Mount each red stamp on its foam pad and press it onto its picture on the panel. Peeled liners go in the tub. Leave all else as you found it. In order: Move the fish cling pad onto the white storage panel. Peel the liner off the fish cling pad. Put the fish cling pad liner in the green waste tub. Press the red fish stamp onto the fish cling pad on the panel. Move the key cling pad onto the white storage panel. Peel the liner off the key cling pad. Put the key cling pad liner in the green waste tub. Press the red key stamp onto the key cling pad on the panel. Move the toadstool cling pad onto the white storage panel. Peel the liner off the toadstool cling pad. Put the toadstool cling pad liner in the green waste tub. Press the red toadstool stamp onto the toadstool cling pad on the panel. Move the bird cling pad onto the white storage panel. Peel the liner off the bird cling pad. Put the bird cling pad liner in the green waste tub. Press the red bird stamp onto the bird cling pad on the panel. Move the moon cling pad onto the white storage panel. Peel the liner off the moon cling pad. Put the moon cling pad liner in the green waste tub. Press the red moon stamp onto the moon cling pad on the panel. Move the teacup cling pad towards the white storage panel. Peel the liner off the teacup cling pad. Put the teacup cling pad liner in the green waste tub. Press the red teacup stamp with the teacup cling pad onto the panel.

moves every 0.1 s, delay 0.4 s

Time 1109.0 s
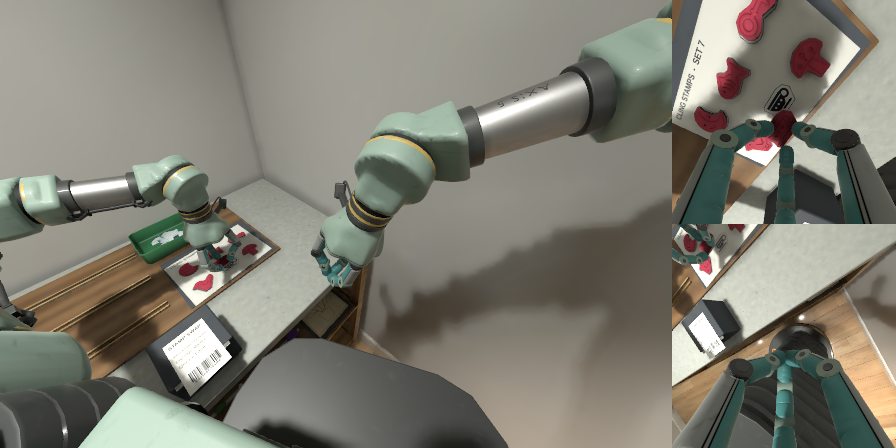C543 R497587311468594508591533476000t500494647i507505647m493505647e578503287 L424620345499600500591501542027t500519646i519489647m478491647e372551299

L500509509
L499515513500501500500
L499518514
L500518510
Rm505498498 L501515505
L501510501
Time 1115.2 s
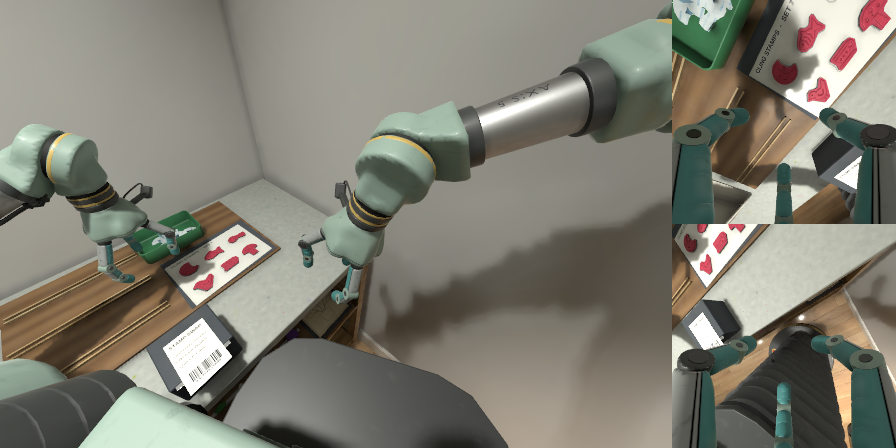C542 R497587311468594508591533476071t500457647i538522647m462522647e578503288 L393601331500600499591500541089t500553647i545474646m455474647e360562273

hold
hold
hold
hold
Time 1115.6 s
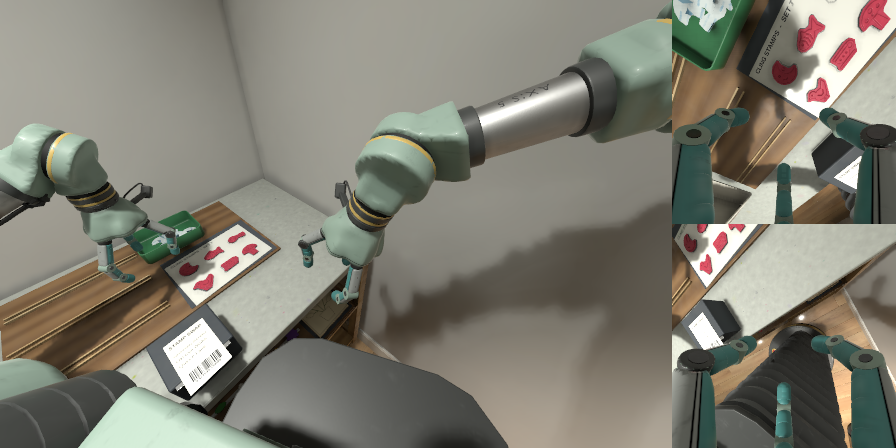C542 R497587311468594508591533476071t500457647i538522647m462522647e578503288 L393601332500600499591500541089t500553647i545474646m455474647e360562273

done
